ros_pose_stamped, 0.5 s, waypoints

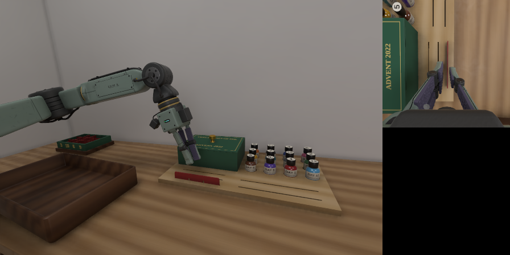R 622 -340 88, -3 -34 -94, -99 10 0, 14. Base. Camera 143 -510 293, 92 31 -23, 31 -95 -6
pose: {position: {x: 0.6216, y: -0.3398, z: 0.0878}, orientation: {x: 0.660, y: -0.731, z: 0.115, w: 0.126}}
gripper: {position: 0.0140}
base: {forward: 0.0000, left: 0.0000, turn_left: 0.000}

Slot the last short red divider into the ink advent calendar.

pose: {position: {x: 0.6168, y: -0.3552, z: 0.0833}, orientation: {x: 0.659, y: -0.732, z: 0.116, w: 0.131}}
base: {forward: 0.0001, left: 0.0000, turn_left: 0.000}
